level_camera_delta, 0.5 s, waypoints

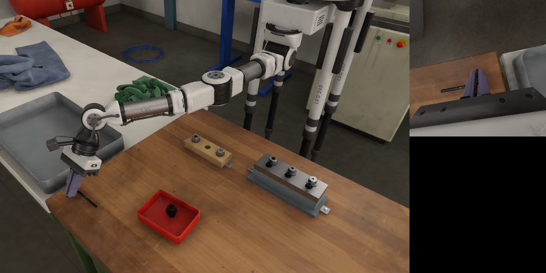R -361 650 553, -34 83 -44, -78 1 63, 5. Base. Camera 679, 1 63 78, 100 -2 0

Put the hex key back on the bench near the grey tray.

R500515500500498500495 B500500500
